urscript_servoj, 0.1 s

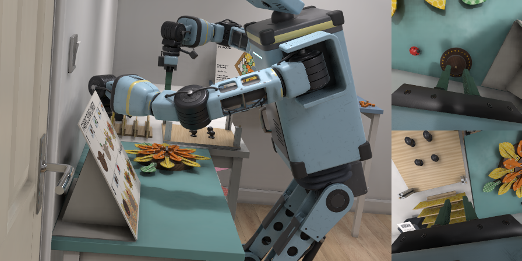R joints 122 73 -98 121 -86 91 -132, 404 -355 202, 0 0 -100, 1 100 0, 28. L joints 86 7 -61 54 55 -93 39, 614 96 54, 0 -1 -100, -1 100 -1, 28. Torso joints 450. Base. Camera 513 1969 587, -10 -97 -22, -99 7 11
servoj([2.1307, 1.2703, -1.7093, 2.1033, -1.5014, 1.5797, -2.3070]) # right
rq_move(189) # right
servoj([1.5036, 0.1303, -1.0578, 0.9384, 0.9606, -1.6316, 0.6817]) # left
rq_move(189) # left
set_torso([0.450])
set_base([0.000, 0.000, 0.0000])

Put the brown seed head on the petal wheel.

servoj([1.5022, 0.1328, -1.0584, 0.9455, 0.9592, -1.6317, 0.6835]) # left
set_base([0.000, 0.000, -0.0001])
